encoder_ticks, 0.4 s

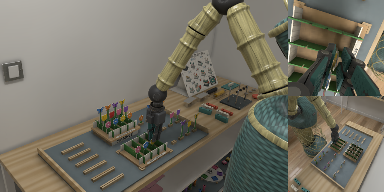R joints 144 9 8 122 -28 -25 127, 617 -204 105, 0 1 -100, -99 17 0, 14. Torso joints 614. Base. Camera 53 749 833, 50 -75 -42, -82 -57 5
3689,2151,2137,3441,1728,1763,3491,14,614,0,0,2048

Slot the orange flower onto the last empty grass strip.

3727,2202,2135,3388,1731,1664,3446,24,614,0,0,2048
